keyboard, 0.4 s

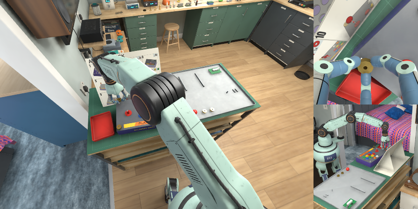R -221 573 427, 0 100 0, 43 0 -90, 20, tips 0 -18 145, 16 9 146, -15 9 146. Base. Camera 673, 0 83 56, 100 0 0

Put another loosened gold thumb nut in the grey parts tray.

> d88 r2 e33 x15 thumb 0 3 -2 index -2 -1 -2 middle 4 -2 -2
